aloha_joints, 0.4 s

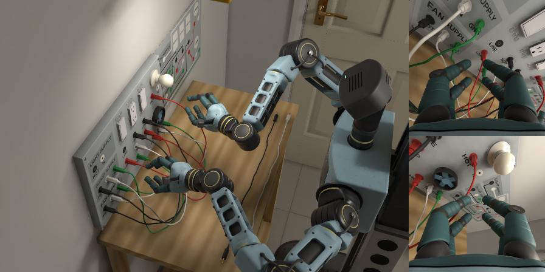R joints 134 -4 -116 95 -122 102 -41, 550 -17 239, 88 -46 -10, -9 -37 92, 18, tips 19 -17 131, 19 17 131, -19 17 131, -19 -17 131. L joints 127 72 -117 126 -137 45 29, 580 231 175, 92 -17 -36, 16 -67 73, 18, tips 19 17 131, 19 -17 131, -19 -17 131, -19 17 131. Torso joints 566. Base. Camera 171 964 1169, 23 -66 -71, -94 -34 0
[2.213, 1.257, -2.050, 2.206, -2.385, 0.788, 0.505, 0.17, 0.019, 0.017, 0.131, 0.019, -0.017, 0.131, -0.019, -0.017, 0.131, -0.019, 0.017, 0.131, 2.337, -0.078, -2.029, 1.662, -2.123, 1.772, -0.710, 0.16, 0.019, -0.017, 0.131, 0.019, 0.017, 0.131, -0.019, 0.017, 0.131, -0.019, -0.017, 0.131, 0.566, 0.000, 0.000, 0.000]

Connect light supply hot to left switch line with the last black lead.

[2.300, 1.133, -2.018, 2.333, -2.227, 1.292, 0.660, 0.18, 0.019, 0.018, 0.131, 0.019, -0.018, 0.131, -0.019, -0.018, 0.131, -0.019, 0.018, 0.131, 2.474, -0.089, -2.151, 1.875, -1.828, 1.888, -0.159, 0.18, 0.019, -0.018, 0.131, 0.019, 0.018, 0.131, -0.019, 0.018, 0.131, -0.019, -0.018, 0.131, 0.566, 0.000, 0.000, 0.000]
